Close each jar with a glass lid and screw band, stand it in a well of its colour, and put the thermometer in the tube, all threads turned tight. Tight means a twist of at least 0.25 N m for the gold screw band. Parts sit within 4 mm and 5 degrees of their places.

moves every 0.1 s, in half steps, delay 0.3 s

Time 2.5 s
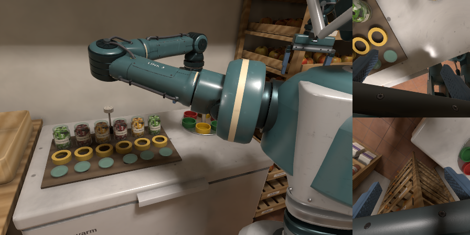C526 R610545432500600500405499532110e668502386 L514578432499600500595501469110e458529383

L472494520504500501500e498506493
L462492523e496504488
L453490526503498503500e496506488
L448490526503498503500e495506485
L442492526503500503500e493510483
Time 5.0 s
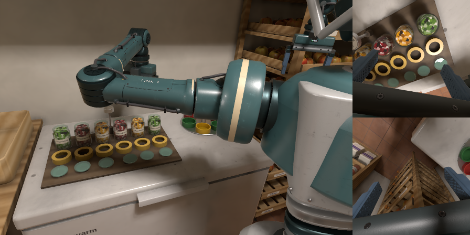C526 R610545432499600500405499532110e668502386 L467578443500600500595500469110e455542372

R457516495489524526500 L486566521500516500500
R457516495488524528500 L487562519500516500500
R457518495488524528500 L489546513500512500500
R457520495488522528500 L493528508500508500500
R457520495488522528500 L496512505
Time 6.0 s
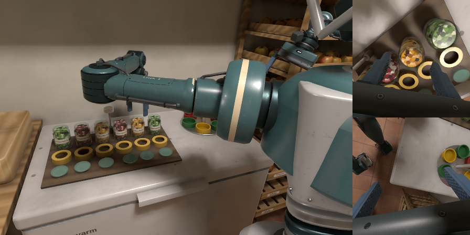C526 R589554430455589490432472568110e672515390 L462598449500600500588500453069e455541375

R458528498489522526500
R458528498488524528500
R460530499488524528500
R460534499489524526500
R460536499489524526500
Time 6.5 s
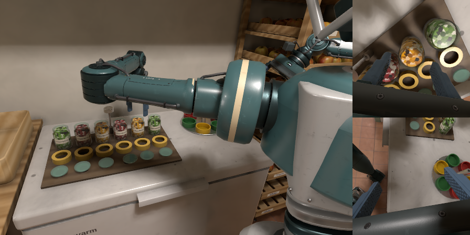C526 R577561429433574494456467584110e676524391 L462598449500600500588500453069e455542375

R460536500488524528500
R461536501488524528500
R461538501489524526500
R460540499489524526500
R461542501488524528500
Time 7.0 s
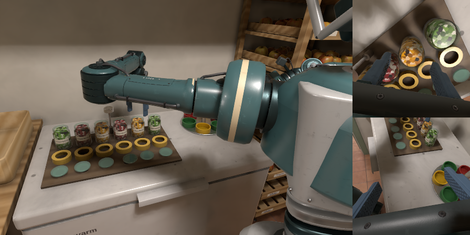C526 R567571429416554503485470594110e679535392 L462597449500600500588500453069e455542375

R461544501488524528500
R463544502489524526500
R463546502489524526500
R463546502488524528500e466550511
R465548502488524528500
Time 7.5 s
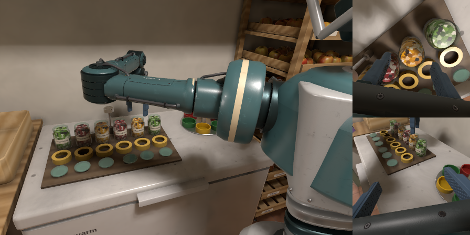C526 R556582429408533518512481597110e676545395 L462597449500600500588500453069e455542375

R467550503491522524500
R474540501493518519500
R483526500495512513500
R492512499495506507500
hold
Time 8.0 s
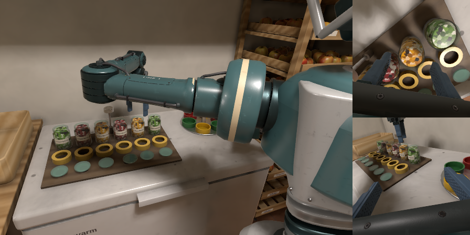C526 R547595430407514535535496594110e667560397 L462598449500600500588500453069e455541375

hold
hold
L499512496
L499524491
L498534493
L501538496
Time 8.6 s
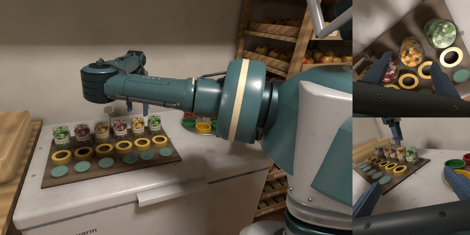C526 R545597430408511539539500592110e665566396 L462598449500600500588500453069e455541375

L500536500
L500530500e499508504
L500524500
L502520501
L500514500
